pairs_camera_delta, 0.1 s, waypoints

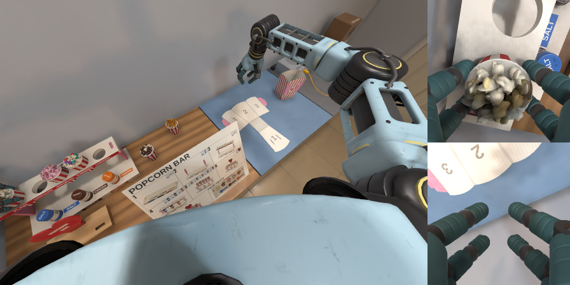R 150 -300 664, -5 23 97, -99 9 -7, 17, tips 19 -17 131, 19 17 131, -19 17 131, -19 -17 131. L -706 191 486, 10 36 93, 79 54 -29, 42, tips 19 29 131, 19 -29 131, -19 -30 131, -19 29 131. Base. Head -13 62. Camera 682, 0 -47 -88

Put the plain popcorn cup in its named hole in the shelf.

R: position x=+1 y=+0 z=+0 rotation rx=+0.0 ry=-0.1 rz=+0.1 grip=-1 thumb thumb_x=+0 thumb_y=+0 thumb_z=+0 index index_x=+0 index_y=+0 index_z=+0 middle middle_x=+0 middle_y=+0 middle_z=+0 ring ring_x=+0 ring_y=+0 ring_z=+0 | L: position x=+0 y=+2 z=+3 rotation rx=+0.6 ry=+0.1 rz=+0.5 grip=-15 thumb thumb_x=+0 thumb_y=-2 thumb_z=+0 index index_x=+0 index_y=+3 index_z=+0 middle middle_x=+0 middle_y=+3 middle_z=+0 ring ring_x=+0 ring_y=-3 ring_z=+0 | base forward=+0 left=+0 turn_left=+0.0
